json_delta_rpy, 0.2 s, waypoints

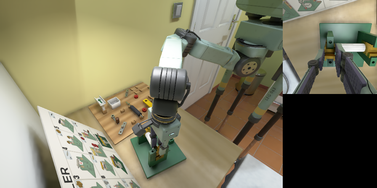R 772 242 125, 0 0 -100, 12 -99 0, 21. Base. Camera 895 455 532, -22 -75 -62, -96 29 -1

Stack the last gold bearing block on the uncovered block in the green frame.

{"arm": {"position": {"x": 0.0, "y": 0.0, "z": -5.0}, "rotation": {"roll": 0.1, "pitch": 0.0, "yaw": 0.0}, "grip": 0.00}, "base": {"forward": 0.0, "left": -0.1, "turn_left": 0.0}}
